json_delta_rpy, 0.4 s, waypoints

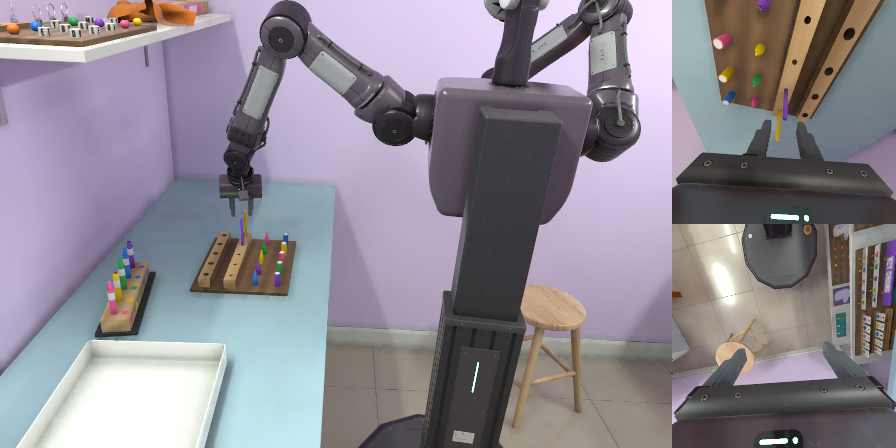R 376 -4 243, 0 0 -100, 0 100 0, 110. L 205 635 143, 37 12 -92, -30 95 0, 36. Base. Camera -1087 207 730, 90 11 -42, 14 -99 5

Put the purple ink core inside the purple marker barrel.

{"right": {"position": {"x": -0.3, "y": 0.1, "z": 0.0}}, "left": {"position": {"x": -1.4, "y": -0.5, "z": -0.2}}, "base": {"forward": 0.1, "left": 0.0, "turn_left": 0.0}}
